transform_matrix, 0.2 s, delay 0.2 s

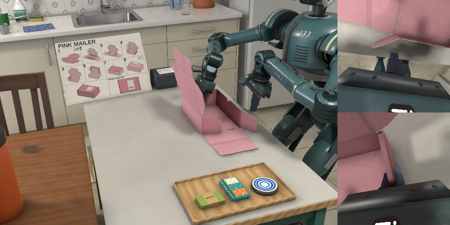R 502 -126 823, 39 0 -92, 1 -100 1, 9. L 352 118 885, 8 -14 -99, 0 -99 14, 0. Base. Camera 1000 1309 1515, -22 -87 -43, -96 27 -4
right matrix: 0.921 0.015 0.390 0.502 0.016 -1.000 0.000 -0.126 0.390 0.006 -0.921 0.823; gripper: 0.009
left matrix: 0.997 -0.004 0.079 0.352 0.007 -0.989 -0.144 0.118 0.079 0.145 -0.986 0.885; gripper: 0.000
base: 0.000 0.000 0.000

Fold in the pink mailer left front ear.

right matrix: 0.921 0.011 0.390 0.502 0.013 -1.000 -0.002 -0.127 0.390 0.007 -0.921 0.820; gripper: 0.004
left matrix: 0.998 -0.004 0.065 0.349 0.006 -0.988 -0.151 0.119 0.065 0.151 -0.986 0.843
